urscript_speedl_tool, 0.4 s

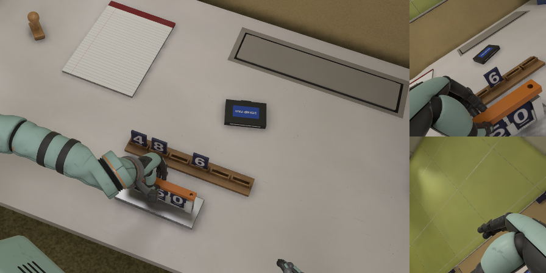R 164 815 237, -82 -16 55, 57 -28 77, 81, tips 13 -10 103, 18 89 104, 3 90 105. L -12 1068 552, 27 96 -8, -33 2 -94, 14, tips 13 -27 104, 18 -52 105, 4 -54 105. Camera 1168, 7 84 53, 100 -8 0

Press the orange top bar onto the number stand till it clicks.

speedl(in_tool([0.000, 0.000, 0.000, 0.00, 0.00, 0.00]), a=5) # right
rq_move(0) # right
set_thumb([0.000, 0.000, 0.000]) # right
set_index([0.000, 0.000, 0.000]) # right
set_middle([0.000, 0.000, 0.000]) # right
speedl(in_tool([-0.003, 0.000, 0.009, 0.01, -0.02, 0.00]), a=5) # left
rq_move(254) # left
set_thumb([0.000, 0.000, 0.000]) # left
set_index([0.000, 0.000, 0.000]) # left
set_middle([0.000, 0.000, 0.000]) # left
